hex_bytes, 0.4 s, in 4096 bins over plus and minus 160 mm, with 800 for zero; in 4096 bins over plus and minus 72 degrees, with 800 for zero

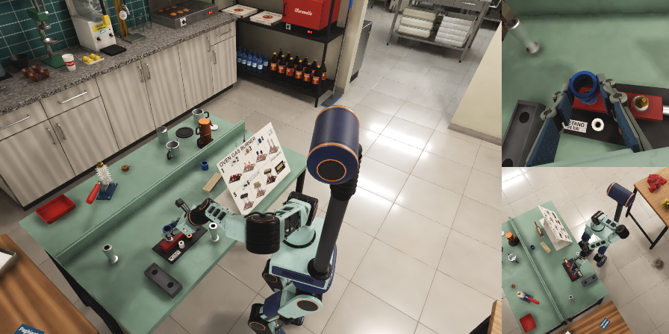R -329 1089 825, -68 70 20, 26 -2 96, 39. Base. Camera 1199, 1 66 75, 100 -1 0

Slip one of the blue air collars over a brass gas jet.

71C7F98F5800800800CA1800800800
